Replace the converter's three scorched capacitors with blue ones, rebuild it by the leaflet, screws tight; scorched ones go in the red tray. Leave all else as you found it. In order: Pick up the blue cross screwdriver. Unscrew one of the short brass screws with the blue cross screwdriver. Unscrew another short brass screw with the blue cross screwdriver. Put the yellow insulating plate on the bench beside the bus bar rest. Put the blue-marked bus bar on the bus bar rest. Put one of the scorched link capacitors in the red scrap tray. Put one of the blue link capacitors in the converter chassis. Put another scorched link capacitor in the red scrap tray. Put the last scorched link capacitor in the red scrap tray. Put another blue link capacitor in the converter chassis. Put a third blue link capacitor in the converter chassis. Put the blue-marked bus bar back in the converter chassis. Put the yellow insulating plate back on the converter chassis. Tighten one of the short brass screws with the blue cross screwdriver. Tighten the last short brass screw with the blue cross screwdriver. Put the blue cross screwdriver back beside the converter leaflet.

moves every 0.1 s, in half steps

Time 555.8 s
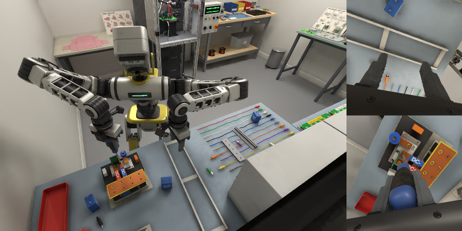C543 R437645353500600501595500468029e375574387 L504644355500600500452500588055e566598391

R499508502499572502500
R499508502500540500500
hold
hold
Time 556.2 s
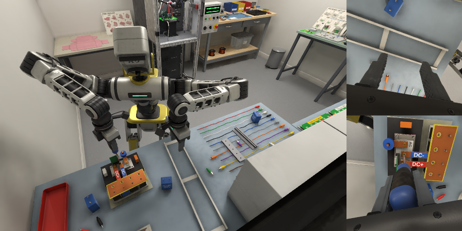C543 R436646353500600500571500430029e377571389 L504644355500600500452500588055e566598391

R501502498500450500500
R501502498500400500500
R501502498500382500500
R500502500500380500500e480532479
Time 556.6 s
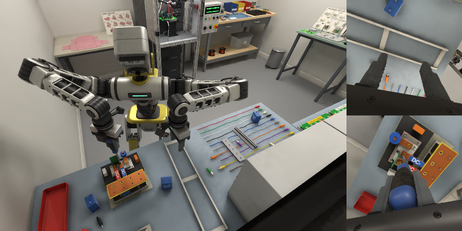C543 R437646353499600500598501481029e374577385 L504644355500600500452500588055e566598391

R500502500500380500500
R500502500500382500500
R500502500501382498500e485530482
R500504500501382498500
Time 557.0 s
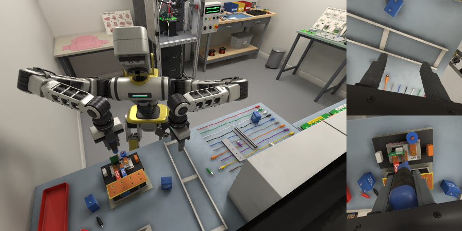C543 R437645353500600500577500564029e371583381 L504644355500600500452500588055e566598391

R500504500500382500500
R500504500500382500500e489530484
R500504500501382498500
R500504500501382498500e492528486
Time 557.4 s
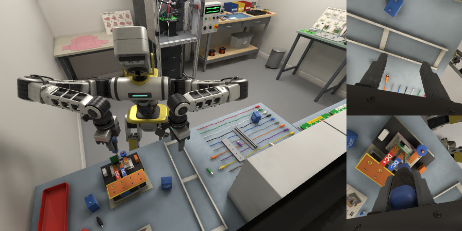C543 R437645354499600500499500600029e369589377 L504644355500600500452500588055e566598391

R500504500501382498500
R500504500501382498500
R499504502501382498500e493526489
R497504501501382498500
